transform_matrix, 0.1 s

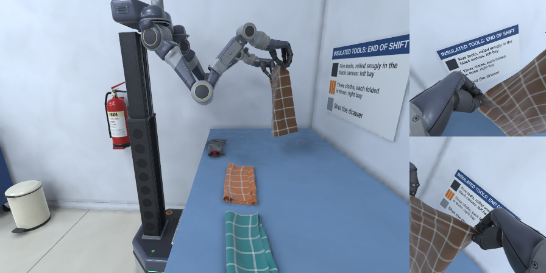R 629 -104 1287, 43 19 -88, 84 28 47, 0, tips 16 40 124, 22 52 126, 4 48 126, -13 47 122, -27 49 109. L 621 132 1229, 34 -40 -85, -93 0 -37, 0, tips 14 -38 125, 21 -50 126, 4 -48 126, -12 -47 122, -28 -49 110. Base. Camera 389 -1168 1282, -12 95 -30, 99 11 -4
right matrix: -0.336 0.839 0.427 0.629 0.941 0.279 0.192 -0.104 0.042 0.466 -0.884 1.287; gripper: 0.000; thumb: 0.016 0.040 0.124; index: 0.022 0.052 0.126; middle: 0.004 0.048 0.126; ring: -0.013 0.047 0.122; little: -0.027 0.049 0.109
left matrix: -0.147 -0.930 0.337 0.621 -0.915 -0.002 -0.404 0.132 0.376 -0.367 -0.851 1.229; gripper: 0.000; thumb: 0.014 -0.038 0.125; index: 0.021 -0.050 0.126; middle: 0.004 -0.048 0.126; ring: -0.012 -0.047 0.122; little: -0.028 -0.049 0.110
base: 0.000 0.000 0.000

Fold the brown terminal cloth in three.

right matrix: -0.270 0.853 0.446 0.647 0.962 0.216 0.169 -0.105 0.047 0.475 -0.879 1.285; thumb: 0.017 0.054 0.119; index: 0.020 0.041 0.122; middle: 0.005 0.043 0.123
left matrix: -0.126 -0.917 0.379 0.642 -0.943 -0.007 -0.332 0.134 0.307 -0.399 -0.864 1.242; thumb: 0.017 -0.057 0.119; index: 0.020 -0.040 0.122; middle: 0.005 -0.042 0.123; ring: -0.012 -0.048 0.122
